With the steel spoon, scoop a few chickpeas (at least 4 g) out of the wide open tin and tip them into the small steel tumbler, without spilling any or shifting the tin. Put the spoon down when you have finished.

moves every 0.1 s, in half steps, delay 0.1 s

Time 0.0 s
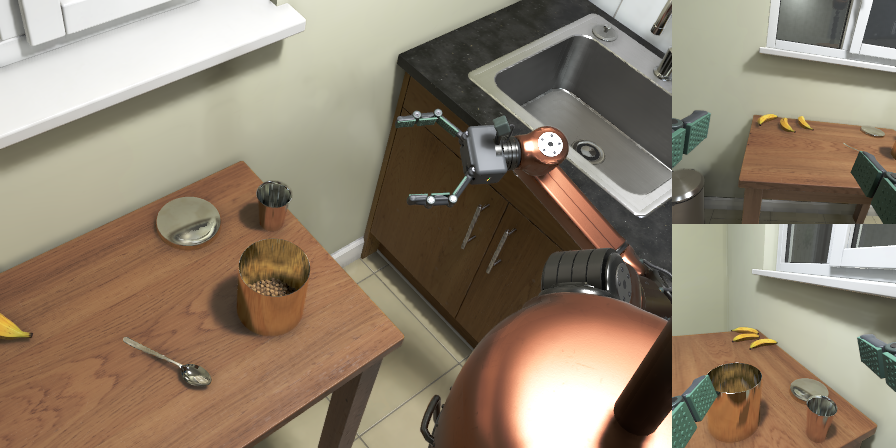C550 R561742491401507485483465592138e682775446 L465739255443507582582512556138e576777219

hold
R500498500 L500498500
Re502504504 L500496500e497506497
Re501508508 Le494512492
R500498500e503514512 Le491518489
Re503518516 Le489522485
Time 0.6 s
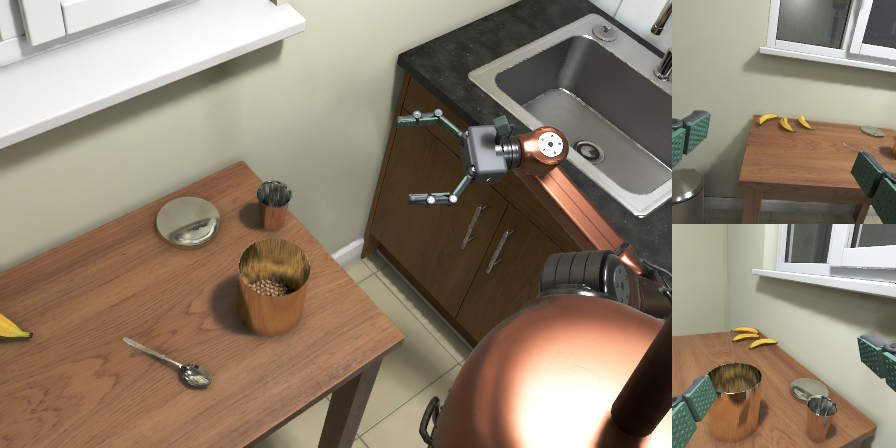C550 R561742491401507485483465592138e682777447 L465739255443507582582512556138e576778218

Re503520516 Le487524486
Re500520515 L500500500e487526486
R500500500e501518513 Le488522488
Re500516509 Le491520491
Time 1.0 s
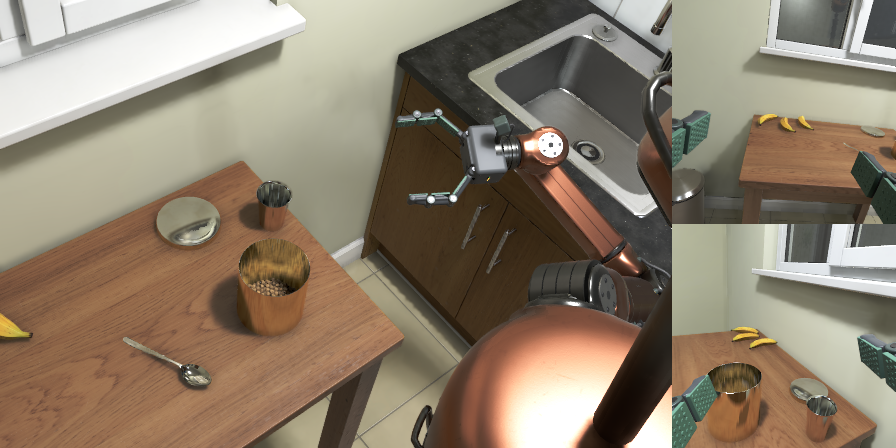C550 R561742491401507485483465592138e683779449 L465739255443507582582512556138e574781216

R500502500 L500500500
hold
hold
hold
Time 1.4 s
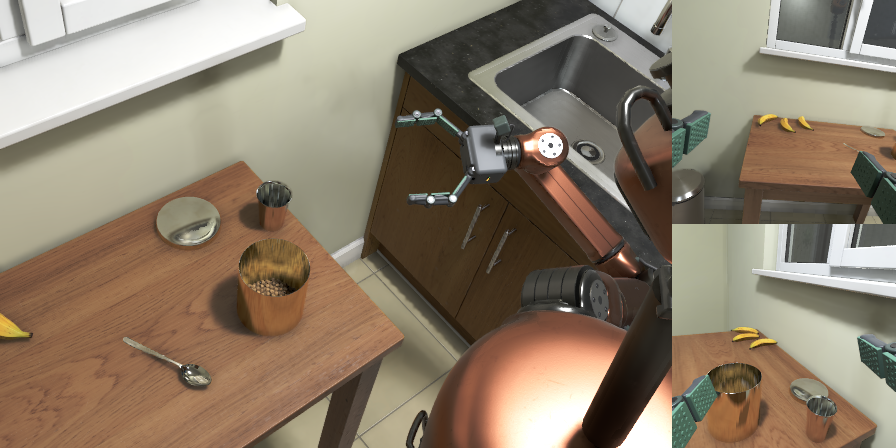C550 R561742491401507485483465592138e683780451 L465739255443507582582512556138e573784215

hold
R495502494500498500460
R488504488501494497460
R476508476502488495460
R465512465503482492460
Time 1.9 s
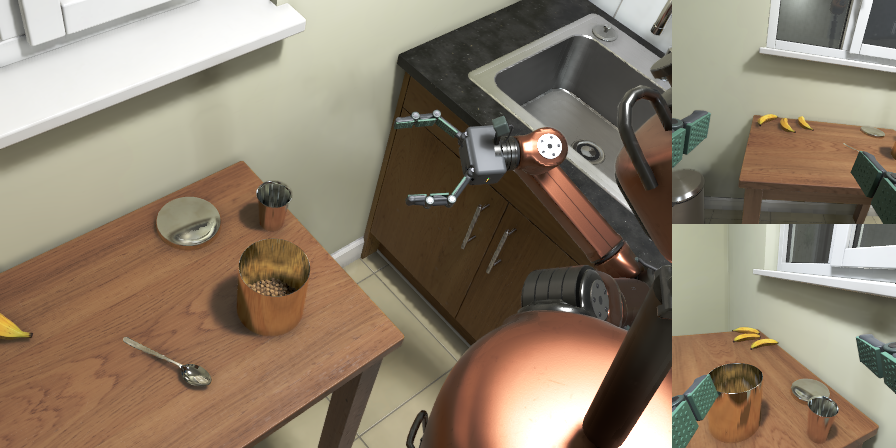C550 R560743490402508483481465592130e682780452 L465739255443507582582512556138e573784215

R449518450506476489460
R437522438507470486460
R425526426509464485460
R417530417508460483460
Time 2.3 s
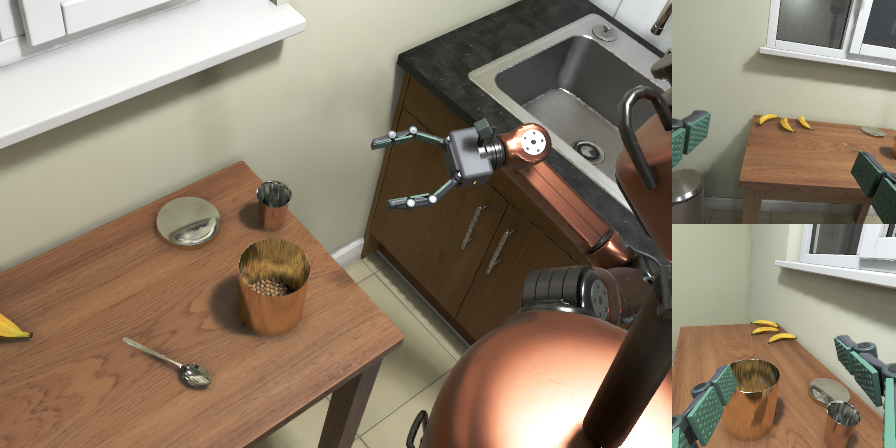C550 R553745483405513472469464588100e679778459 L465739255443507582582512556138e573784215

R413532412510458483460
R412532410509456481460e418454606
R413532412511456480462e407448607 L502500499
R413532412511458480500e395444604
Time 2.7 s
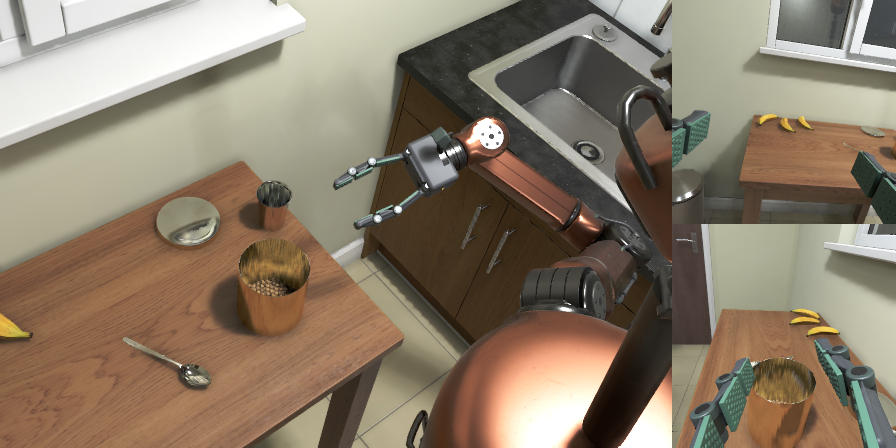C550 R539750469416524451446464576063e668773475 L465739255443507582582512556138e573784215

R413532412510458483500e381444597
R413532412510458483500e369442589
R413532412510458483500
R414532416512458482500
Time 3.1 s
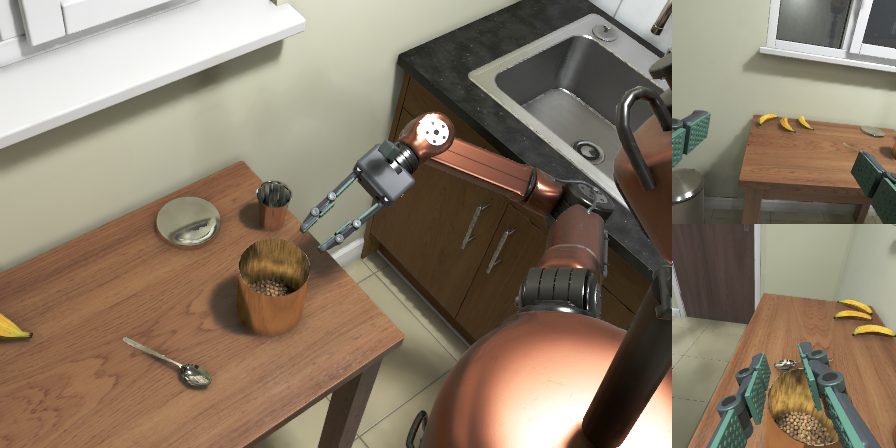C550 R524756454434535434425468558034e649764491 L465739255443507582582512556138e573784215

R417534421512460482500
R418536429512462484500e344442543 L500500500
R418538438514464487500e344452528
R417540445515464489500e339466512
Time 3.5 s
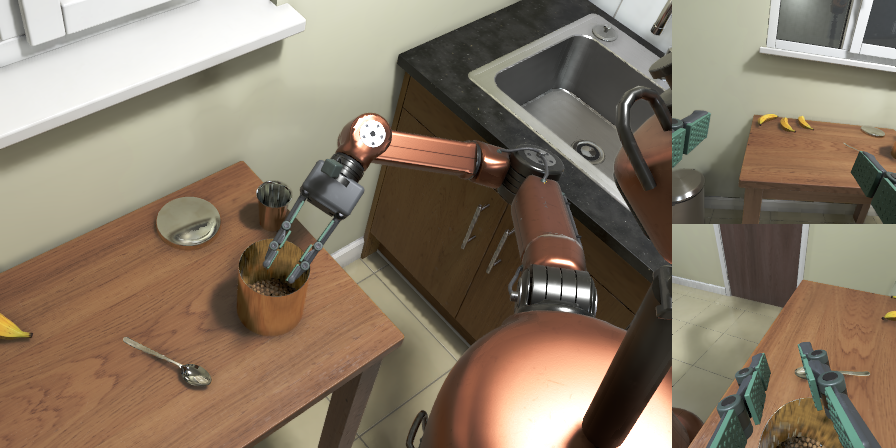C550 R508762439458546422409474533034e616753503 L465739255443507582582512556138e573784215

R414546449516464491500
R408554451517462490500
R404560451520460491500
R400564453523460492500
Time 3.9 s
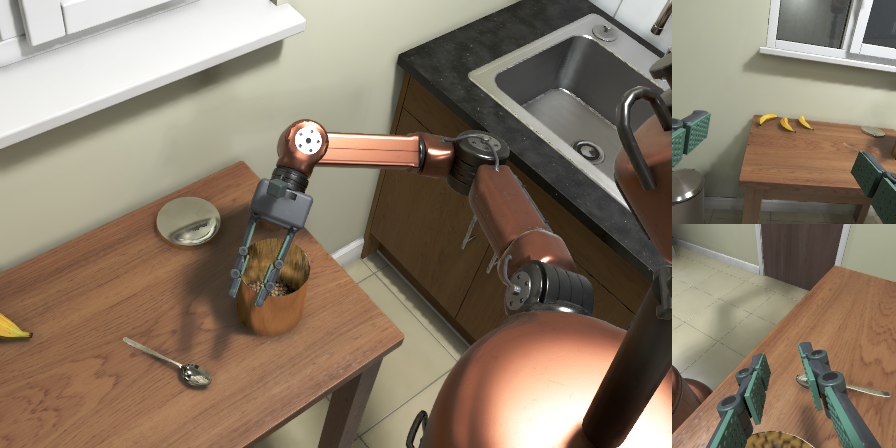C550 R496769432476554419404477514034e595752502 L465739255443507582582512556138e573784215

R402564456524460494500 L500500500
R409562462524460494500
R418556469523458497500
R430552474523458498500
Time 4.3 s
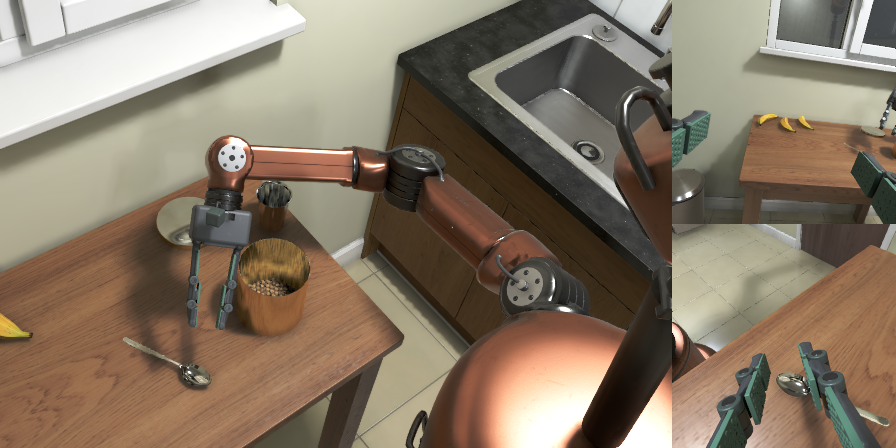C550 R480780424498564423402482488034e565755491 L465739255443507582582512556138e573784215

R444544481522458501500
R458538490521458502500
R469534499521458502500
R477530503519456504500
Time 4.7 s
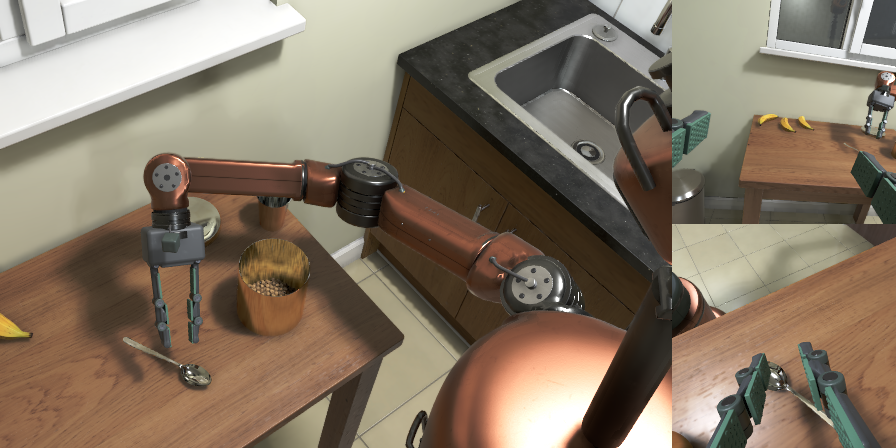C550 R469788421516572433409485462034e544751477 L465739255443507582582512556138e573784215

R480528504519456504500
R483528505519456504500
R484528507519456504500
R482526508519456504500
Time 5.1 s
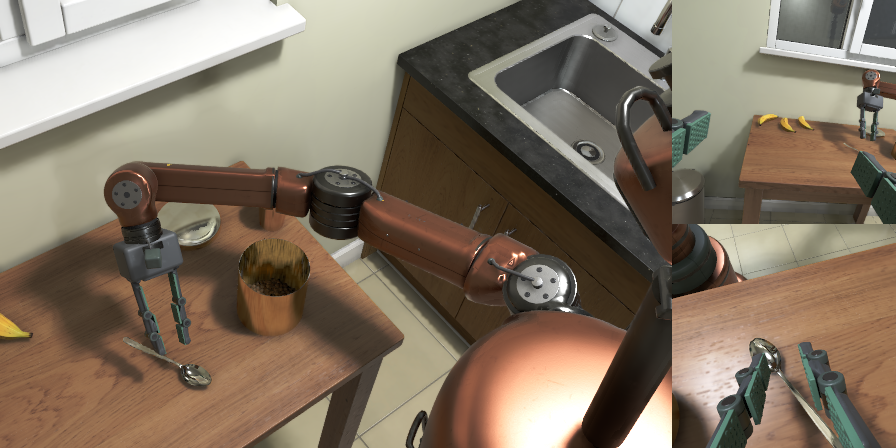C550 R466793421530579447421489439034e532745465 L465739255443507582582512556138e573784215

R483524510519456504500
R484524507518458505500
R488522508517464503500
R489518505514470502500
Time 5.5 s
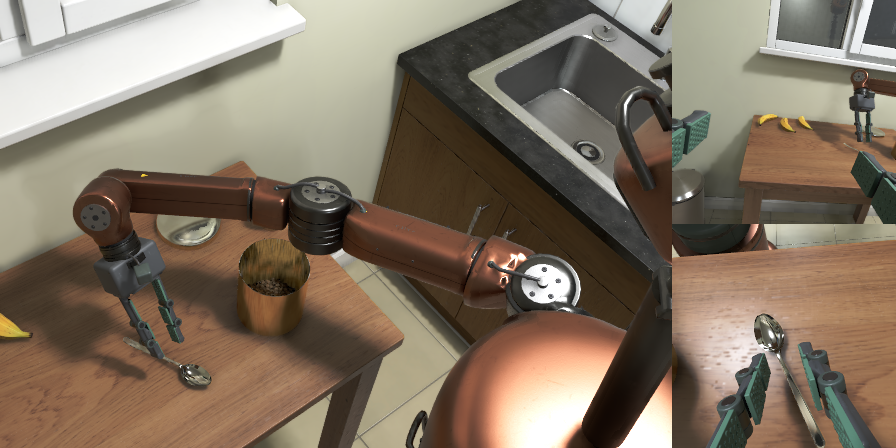C550 R463797423540584464439494421034e523740452 L465739255443507582582512556138e573784215

R492512506512476503500
R493508503508482503500
R495506502505488502500
hold
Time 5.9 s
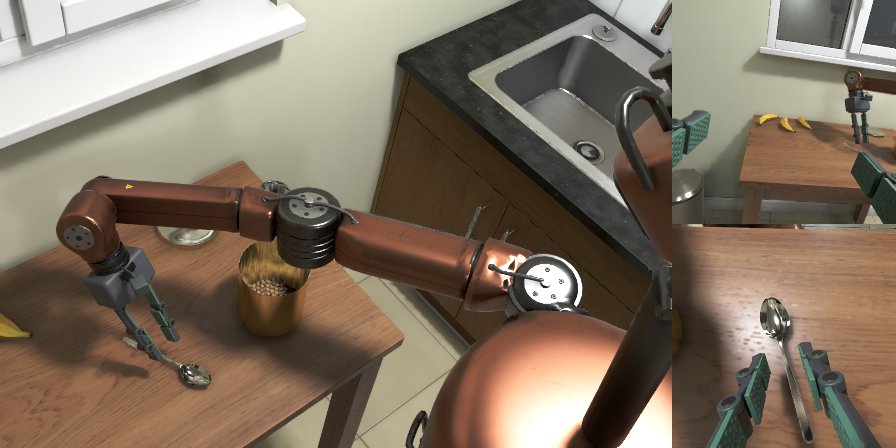C550 R461800424543587476452499412034e519738443 L465739255443507582582512556138e573784215

hold
hold
hold
R503506501
R506516499
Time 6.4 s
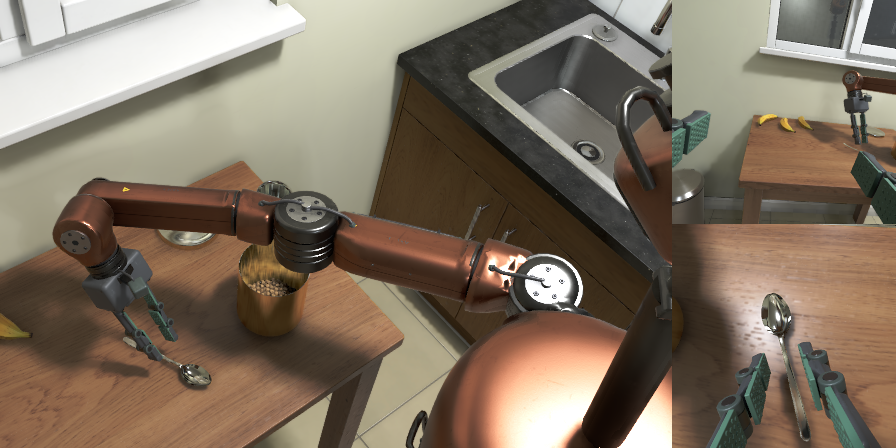C550 R461801424543587478455500411034e519737441 L465739255443507582582512556138e573784215

R510532498
R510544498
R509550496
R507546497
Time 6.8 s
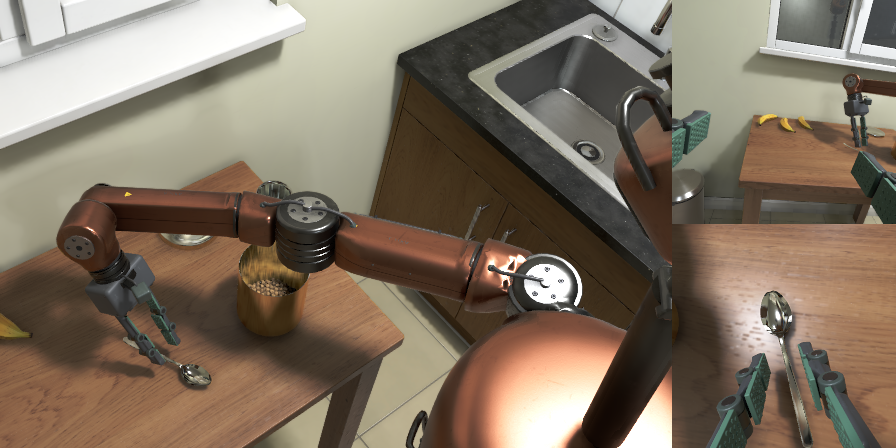C550 R462805424543587478455500411034e520740443 L465739255443507582582512556138e573784215

R505534498
R503522501
hold
hold
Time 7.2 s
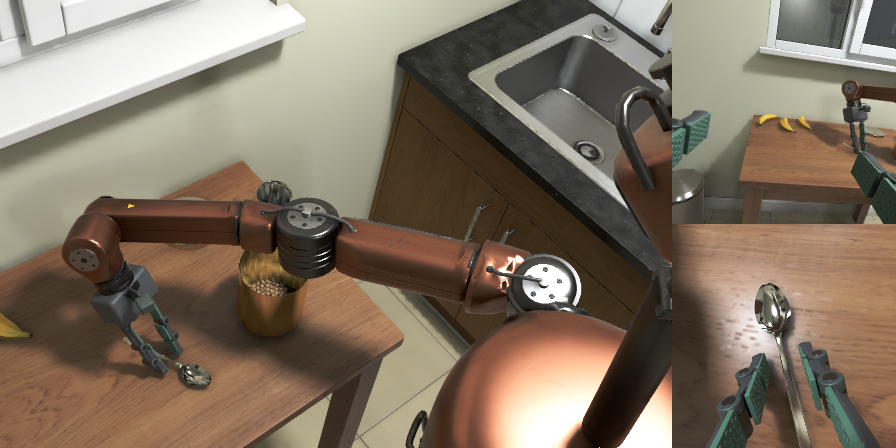C550 R463811423543587478454500411034e520743443 L465739255443507582582512556138e573784215

hold
R500500500500500500466
hold
hold
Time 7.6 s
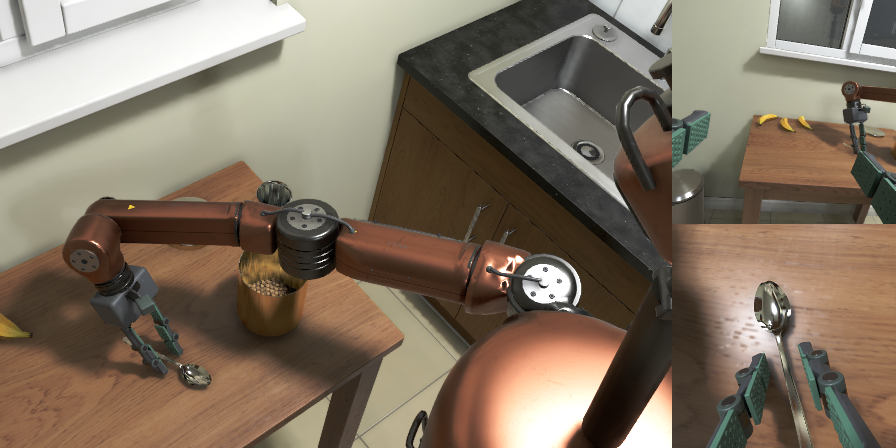C550 R463812423543587478454500411030e520743442 L465739255443507582582512556138e573784215

hold
hold
hold
hold
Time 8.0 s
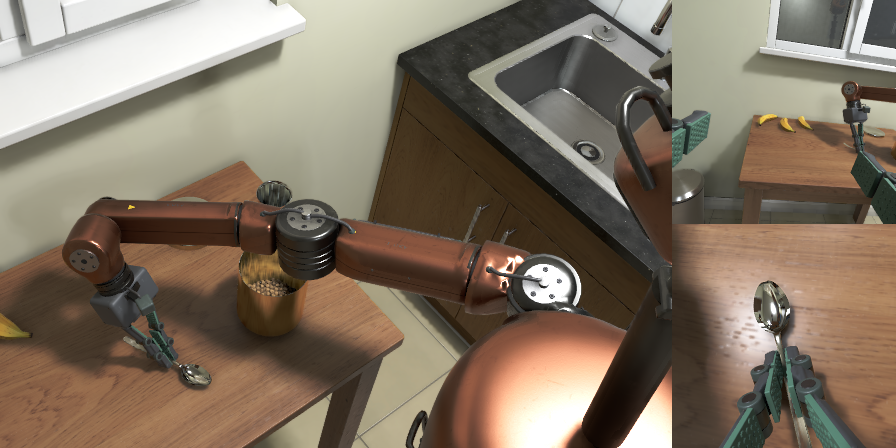C550 R463812423543587478454500411007e520743442 L465739255443507582582512556138e573784215

hold
hold
hold
hold
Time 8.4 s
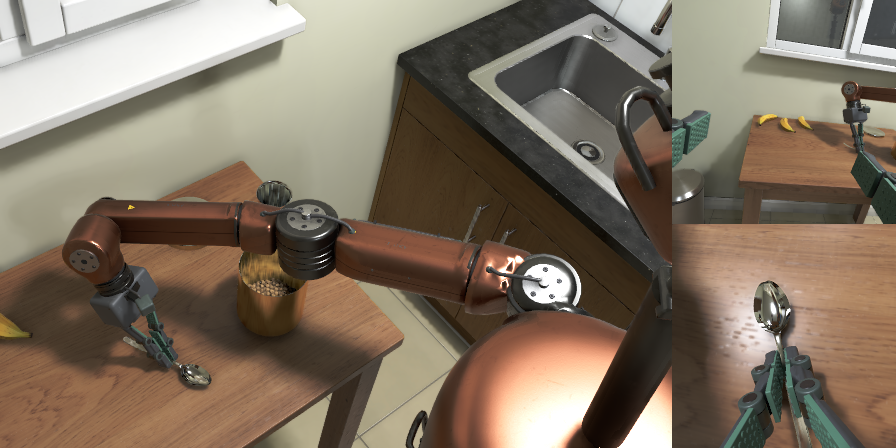C550 R462812423543587478454500411006e520743442 L465739255443507582582512556138e573784215

hold
R502490499
R503480501501500502500
R504464505502502505500
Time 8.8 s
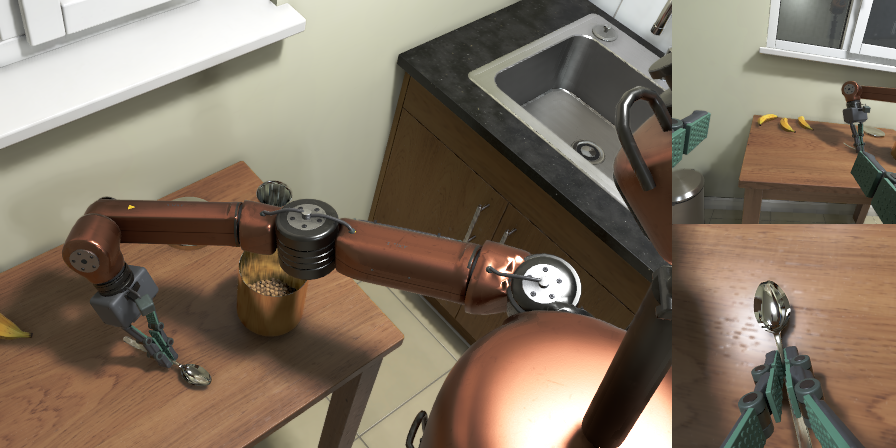C550 R463811423543587478454500411005e520743442 L465739255443507582582512556138e573784215

R508448514506508508500
R516432526509514511500
R525420537513522514500
R537414549515528515500
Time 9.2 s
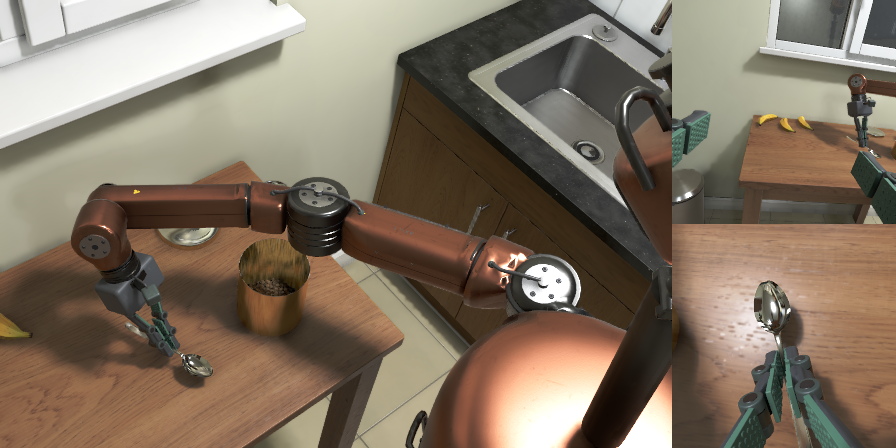C550 R464803426537591480450501413005e524740452 L465739255443507582582512556138e573784215

R545414557518534516500
R549414561521536517500
R552414562521538517500
R553414560522538519500
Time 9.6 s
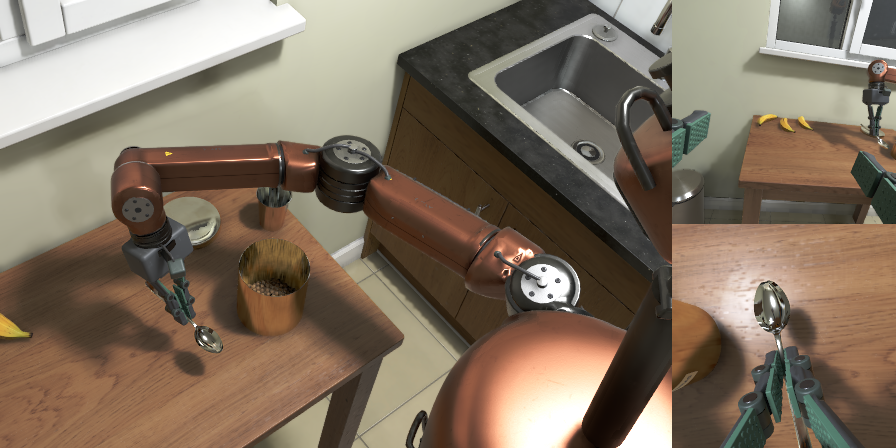C550 R471789435524596485435504424005e535734471 L465739255443507582582512556138e573784215

R556416558522540519500
R557416555522540519500
R559418555523540516500
R559422553523538516500
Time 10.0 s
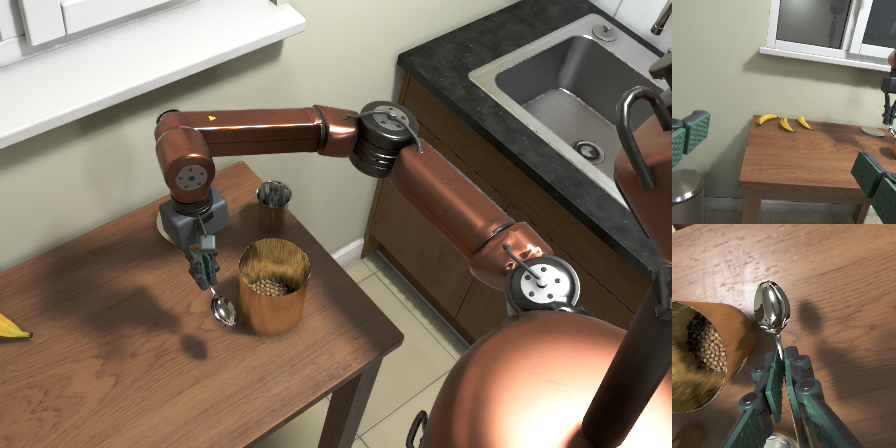C550 R480775444510599493419504442005e549725485 L465739255443507582582512556138e573784215

R561430554524538514500
R561440554525538513500
R564452555526540510500
R565462557527540507500e561446523
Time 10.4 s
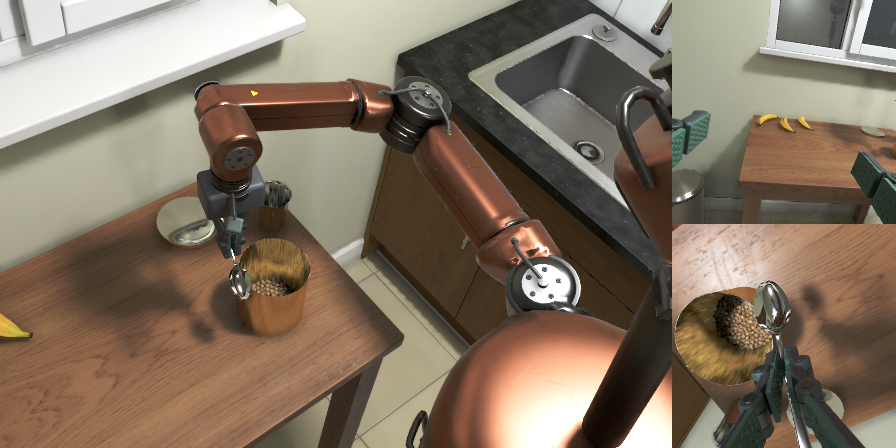C550 R490764453501600506408503462006e561716493 L465739255443507582582512556138e573784215

R566470556528540505500
R565476557528538505500
R563484553528538505500e542466510
R555490545526534504500e538464507
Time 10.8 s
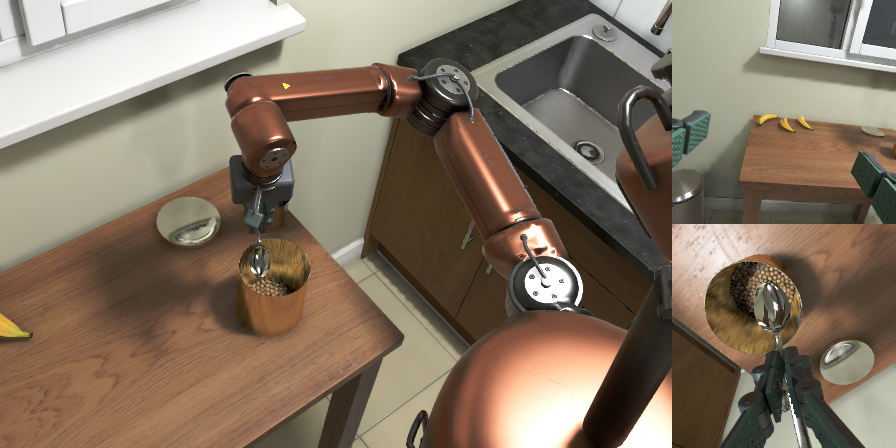C550 R500759463500598522401503484006e570709496 L465739255443507582582512556138e573784215

R547494536522530501500
R536498526516522502500
R523500518511516500500
R513502510
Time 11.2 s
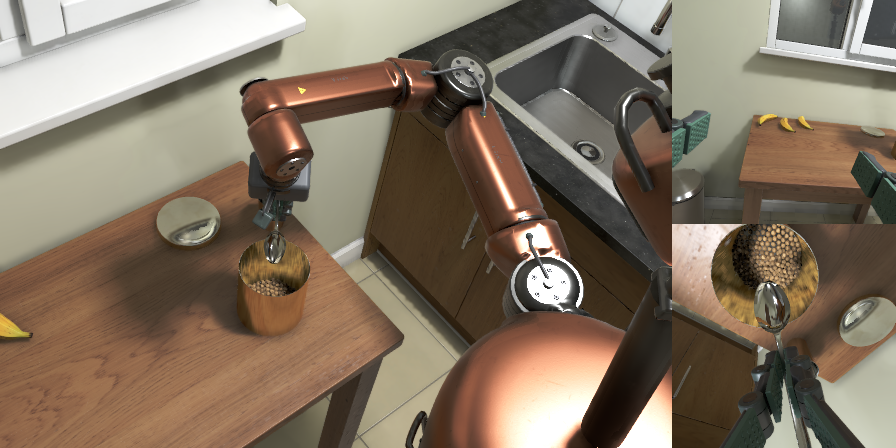C550 R508758468503594534400503501006e576704497 L465740255443507582582512556138e573784214

hold
hold
hold
R501508497506500499500
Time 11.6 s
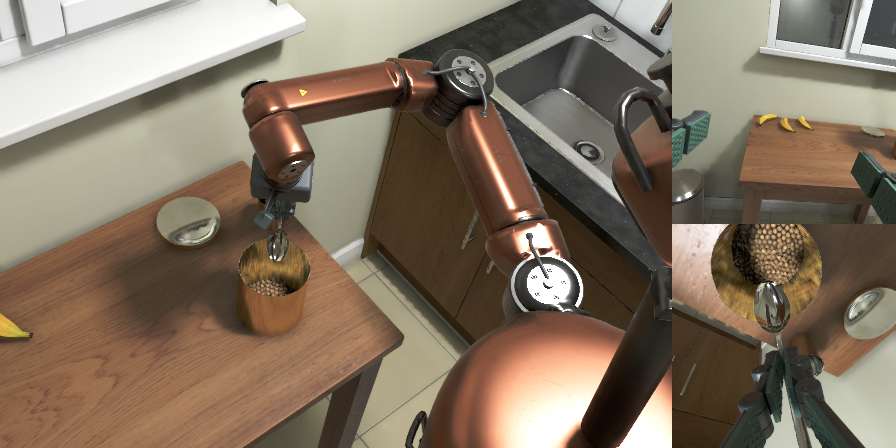C550 R509758469504594535400503503006e576704497 L465739255443507582582512556138e573784214

R499520494513500501500e482498493
R498540486526500499500e460492483
R499558478535500500500e439486470
R499572472543502498500e416488459
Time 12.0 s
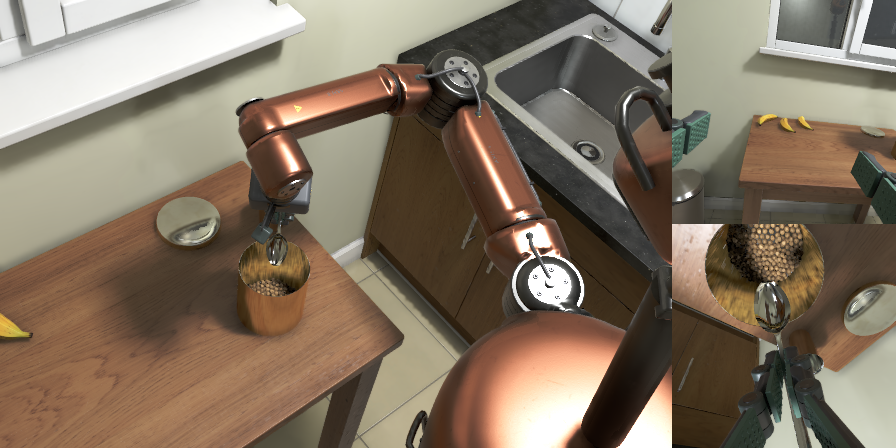C550 R509762468504590543400503504006e573704496 L465739255443507582582512556138e573784215

R499582472546500499500e401490445
R498586475541500499500e401490439
R500586480537500499500e406492437
R501580488529500500500e421500445
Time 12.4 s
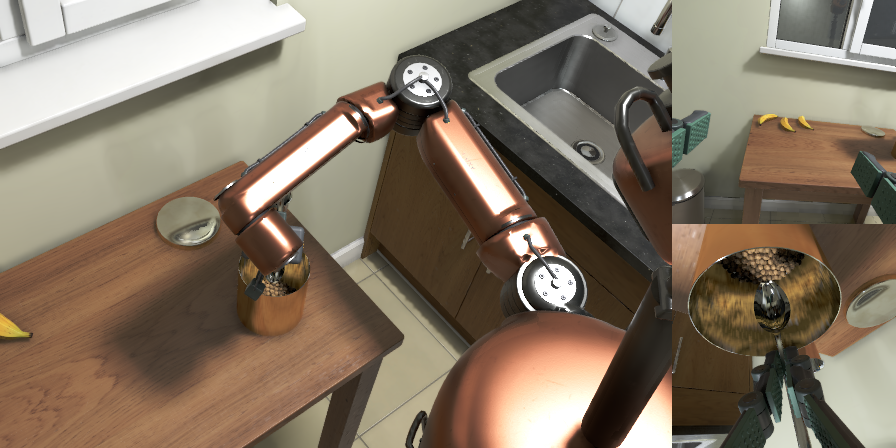C550 R508776464505576564400502505006e558702488 L465740255443507582582512556138e573784215

R501574493520500500500e435500452
R500564496513500501500e450498461
R500550496e463496466
R501536493500500500500e478494481
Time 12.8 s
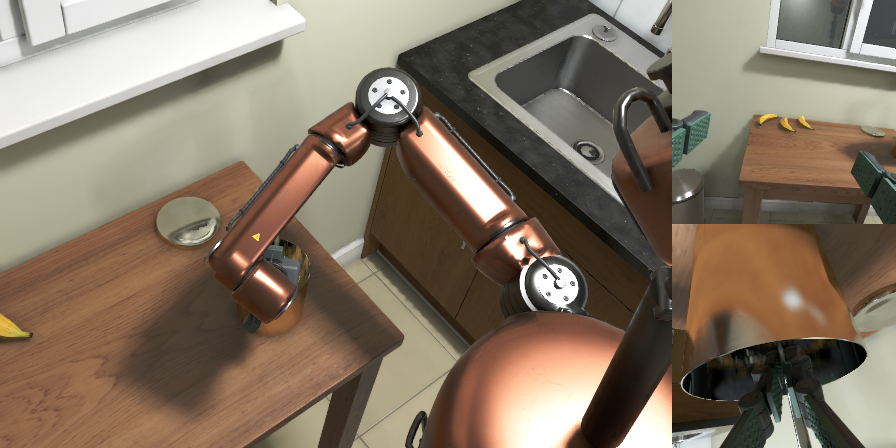C550 R508788462505568573400502505006e546702479 L465740255443507582582512556138e573784214

R500524491491500500500e498500496
R501518488485500500500e513502514
R501512487478500501500e523498523
R502508486477500502500
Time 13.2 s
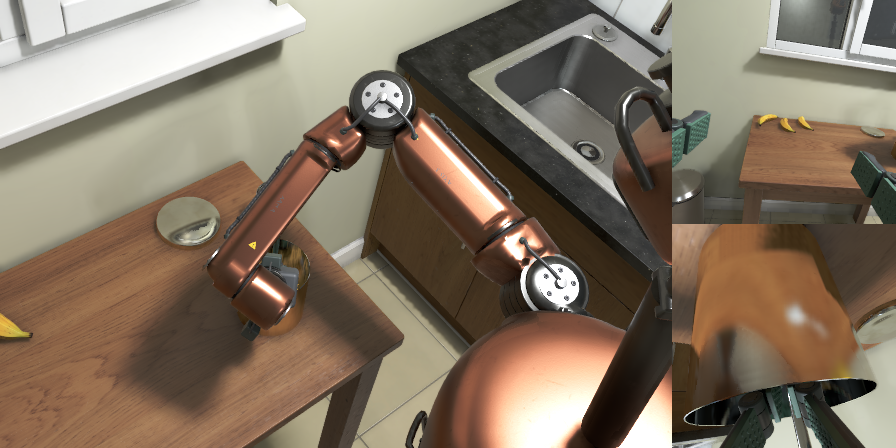C550 R508793461505571570400502505006e544702477 L465739255443507582582512556138e573784215

R499506483476500500500
R501506482476500500500
R499508483478500499500
R501506482478500501500
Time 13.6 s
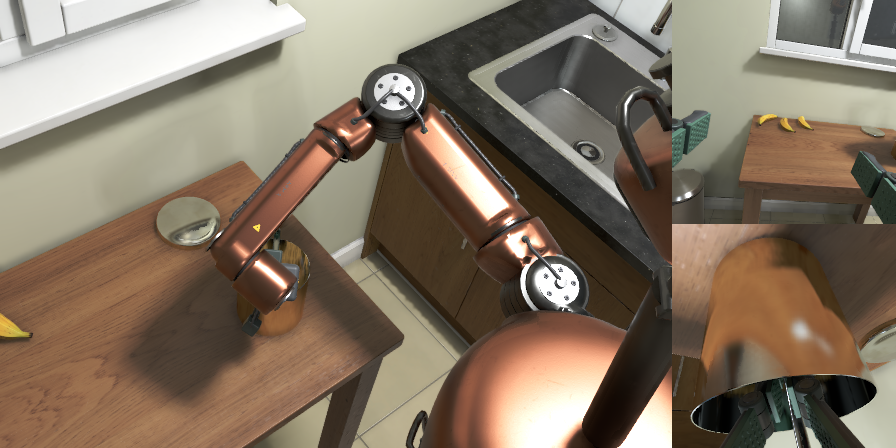C550 R508794458505580560400503505005e549701481 L465740255443507582582512556138e573784215

R501506482478500501500
R501504482480500500500
R500504485483500501500
R501502487485500500500
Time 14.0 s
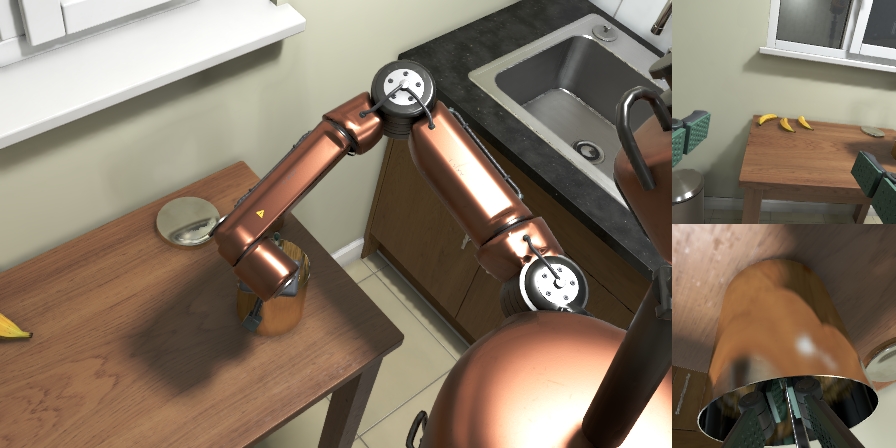C550 R508795455505587549400503505005e553702485 L465739255443507582582512556138e573784215

R500500489487500501500
R501494493487500501500
R501488497487500501500e525504517
R500480504487500499500
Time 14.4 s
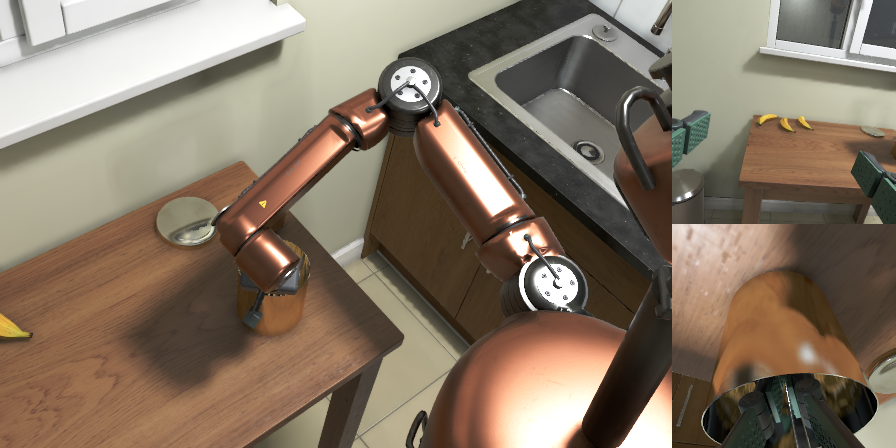C550 R508795453505590544400503504005e555702486 L465739255443507582582512556138e573784215

R500474511485500500500
R500468515480500500500
R500466515478500501500
R502464519474500501500
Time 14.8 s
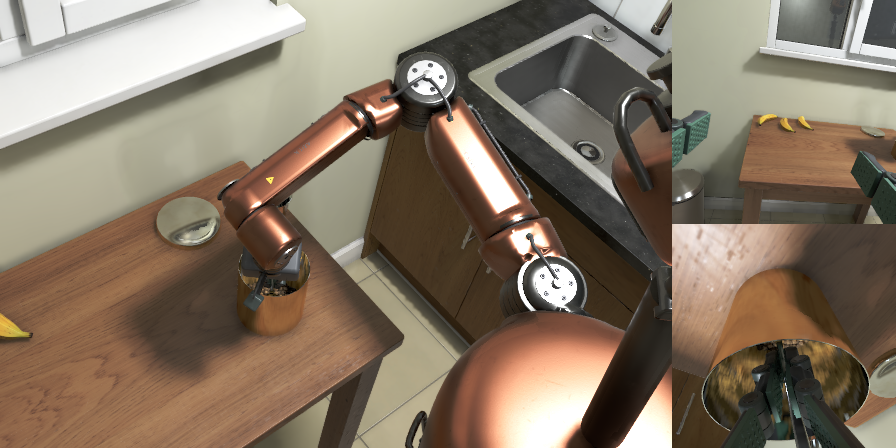C550 R508790455505594535400504504005e562701490 L465739255443507582582512556138e573784215

R501464522470500500500
R502466523463500501500
R502468523459500501500
R501468526456500500500
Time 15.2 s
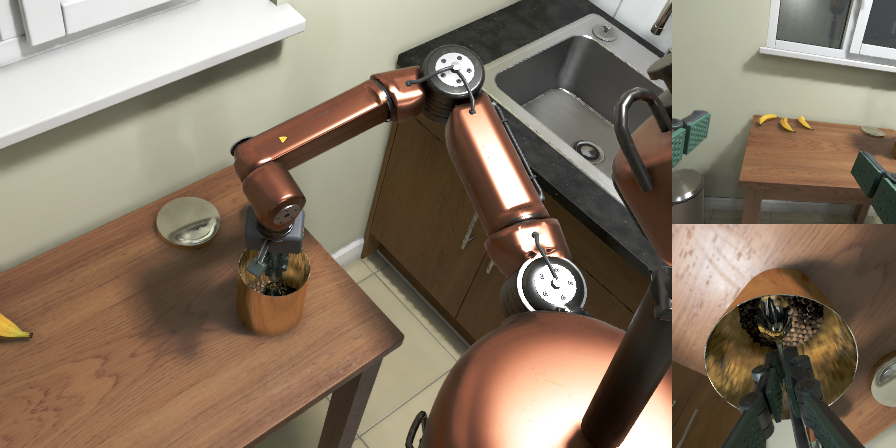C550 R508785458505598517400504503005e573700495 L465739255443507582582512556138e573784215

R500470529456500500500
R500470529454500501500
R501474528455500502500
R501476528455500502500
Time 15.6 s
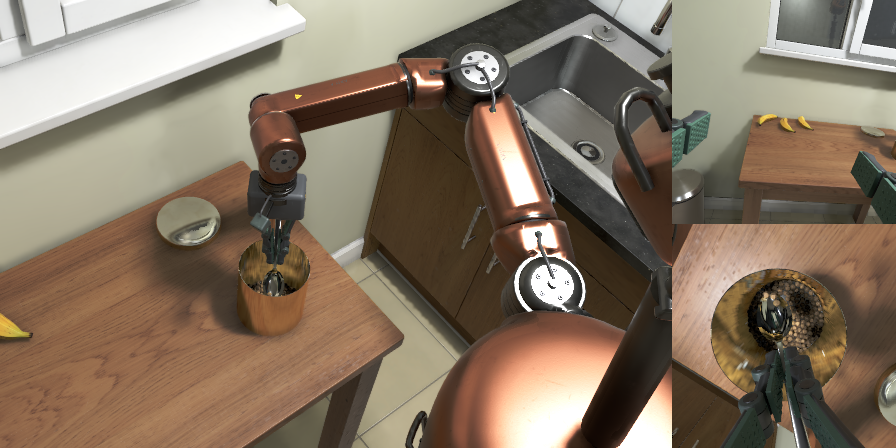C550 R508780462505600492400505502005e584701499 L465739255443507582582512556138e573784215

R500476529455500502500
R499478527452500501500
R501480526451500502500
R501484522452500501500
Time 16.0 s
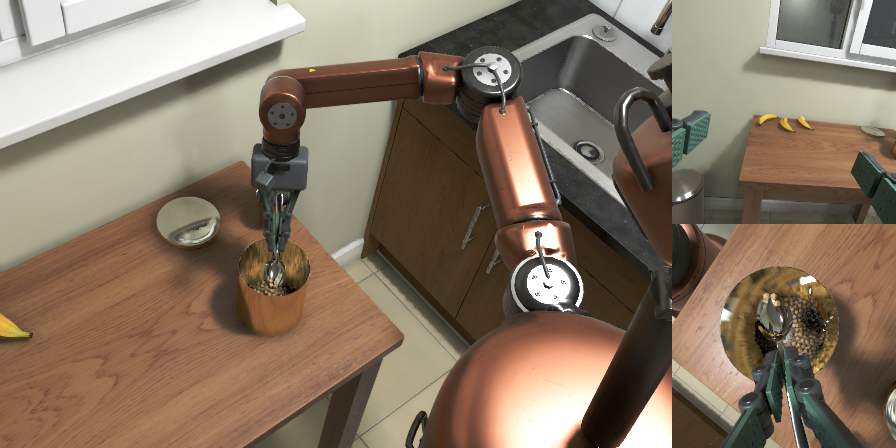C550 R508776467505594466400505500005e591703501 L465739255443507582582512556138e573784215

R502484519454502501500
R499488513463502501500e499512503
R500492509472500501500
R500494504
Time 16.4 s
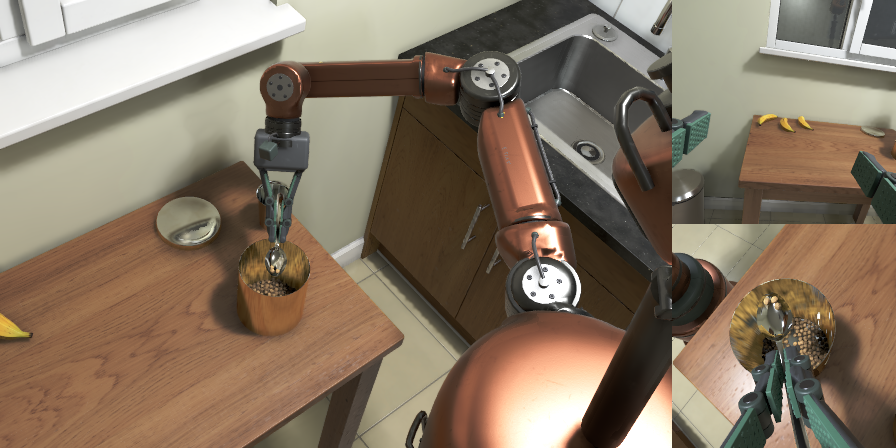C550 R508774470504583444400505500005e592707502 L465739255443507582582512556138e573784214

R501496502494500501500
hold
hold
R500500500
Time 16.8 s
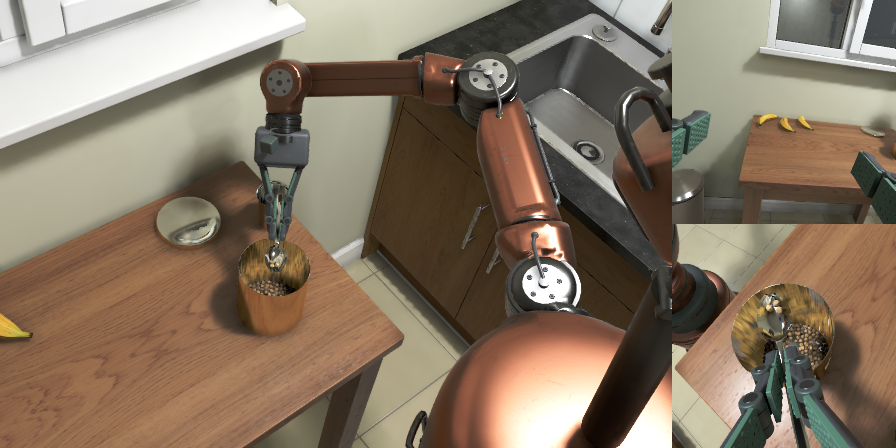C550 R508773470504580440400504500005e592707502 L465739255443507582582512556138e573784215

hold
hold
hold
hold
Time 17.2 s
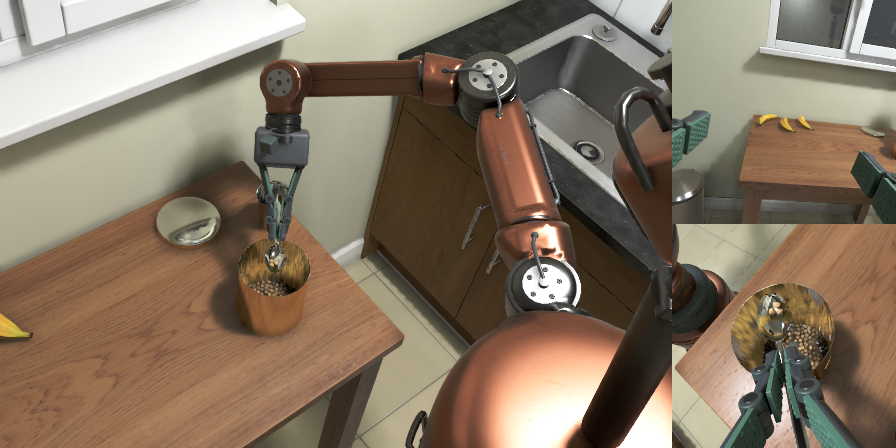C550 R508773470504580440400504500005e592707502 L465739255443507582582512556138e573784215

hold
hold
R503496501504502498500
R505494502510506498500
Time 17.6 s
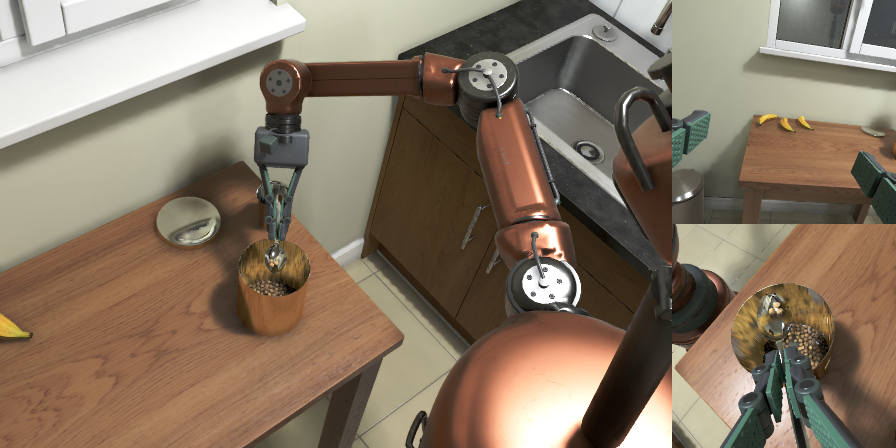C550 R508773470504580440400504500005e592707502 L465739255443507582582512556138e573784215

R508488503521512497500
R510484502531518495500
R512480501539520494500
R513478501542522492500
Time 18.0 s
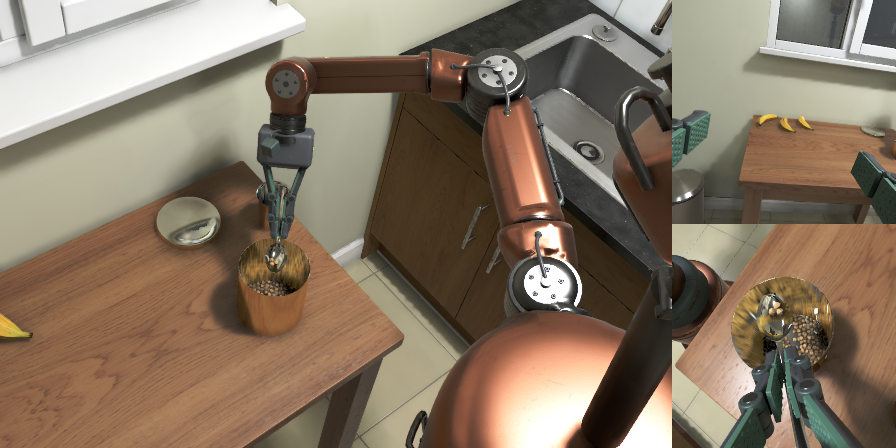C550 R509772471502587450400506507005e595705502 L465739255443507582582512556138e573784215

R513478499542524492500
R512478497542524492500
R510480493542524492500
R509482491544524491500
